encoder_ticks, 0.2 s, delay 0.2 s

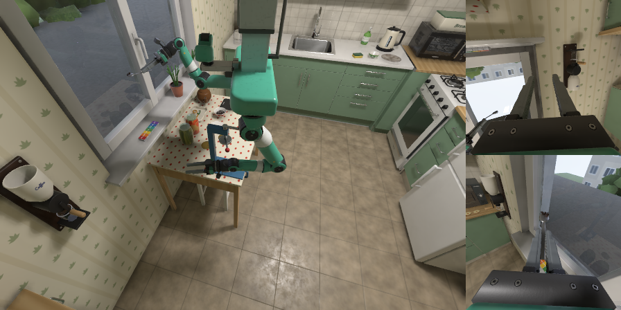R joints 15 75 80 -133 96 -19, 596 -178 629, 74 55 -38, 60 -80 0, 8. L joints 6 -38 136 5 -14 -5, 318 228 285, 99 8 -10, -8 100 0, 38. Torso joints 324. Base. Camera 35 907 1174, 4 -66 -75, -100 -6 0
2221,2898,2962,536,3138,1827,8,2118,1617,3595,2110,1889,1987,38,324,0,0,2048

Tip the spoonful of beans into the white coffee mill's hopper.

2220,2898,2960,535,3134,1826,0,2129,1620,3595,2153,1886,1943,38,324,3,7,2052
